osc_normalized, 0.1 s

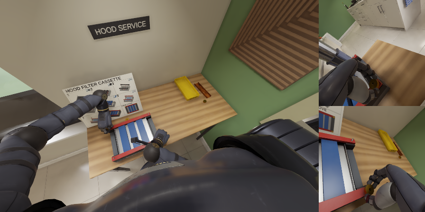R 280 -72 87, 1 0 -100, 76 -65 1, 20, tips 14 29 124, 24 64 125, 6 63 125, -10 43 56, -22 42 51. L 455 220 86, -1 0 -100, 97 -26 -1, 20, tips 14 -28 124, 24 -62 126, 6 -64 125, -10 -42 56, -22 -42 51. Base. Head -18 58. Camera 115 -21 747, 50 -16 -85, -31 -95 0

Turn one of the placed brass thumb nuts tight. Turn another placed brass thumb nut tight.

[-0.004, 0.000, -0.003, -0.001, 0.000, 0.027, 0.87, -0.006, -0.028, 0.006, 0.003, 0.013, 0.003, 0.000, 0.010, 0.003, 0.000, 0.000, 0.000, 0.000, 0.000, 0.000, 0.000, 0.001, -0.002, 0.000, 0.000, 0.027, 0.87, -0.003, 0.025, 0.006, 0.003, -0.019, 0.006, 0.000, -0.013, 0.003, 0.000, 0.000, 0.000, 0.000, 0.000, 0.000, 0.000, 0.000, 0.000, 0.000, 0.000]
